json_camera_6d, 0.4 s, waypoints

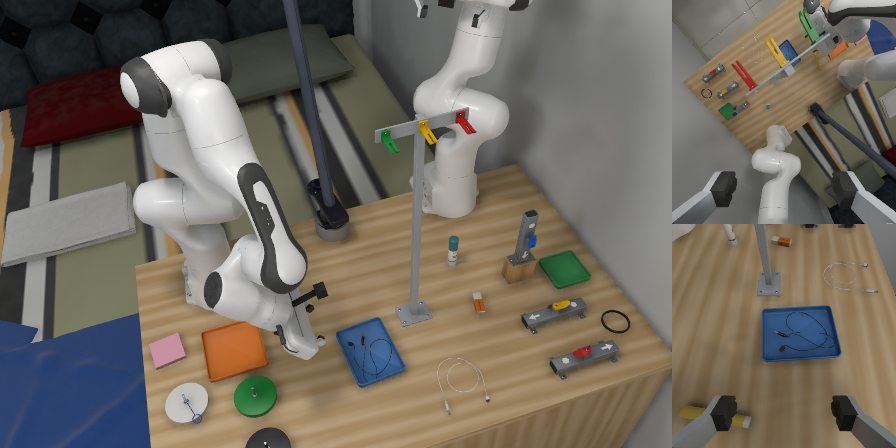R -50 225 1347, 68 35 64, 29 68 -67, 80. L 195 -358 1021, -6 74 67, -95 -24 19, 80. Camera 1266, -7 -69 -72
{"right": {"position": [-0.050, 0.225, 1.347], "rotation": [0.670, -0.650, -0.359, 0.295, 0.676, -0.675], "gripper": 0.080}, "left": {"position": [0.195, -0.358, 1.021], "rotation": [-0.302, 0.630, -0.715, -0.952, -0.245, 0.186], "gripper": 0.080}}

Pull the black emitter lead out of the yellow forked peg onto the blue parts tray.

{"done": true}
